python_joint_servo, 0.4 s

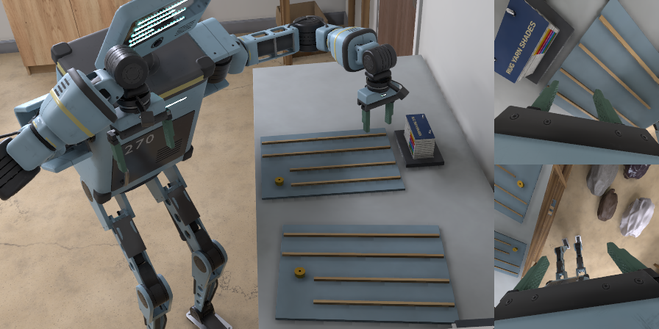R joints 141 37 -70 106 -60 115 -101, 398 -167 363, 0 0 -100, 0 -100 0, 110. L joints 89 84 -56 97 87 -95 -2, 433 550 112, 1 1 -100, -23 -97 -1, 66. Torso joints 395. Base. Camera 1382 -614 1088, -65 47 -59, 63 77 -9
right.servo_j([2.455, 0.644, -1.221, 1.852, -1.051, 2.013, -1.755])
right.gripper.move(0.110)
left.servo_j([1.547, 1.470, -0.978, 1.689, 1.523, -1.654, -0.030])
left.gripper.move(0.066)
torso.move(0.395)
base.move(0.000, 0.000, 0.000)

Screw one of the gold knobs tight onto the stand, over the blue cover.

left.servo_j([1.474, 1.544, -0.987, 2.052, 1.555, -1.577, 0.751])
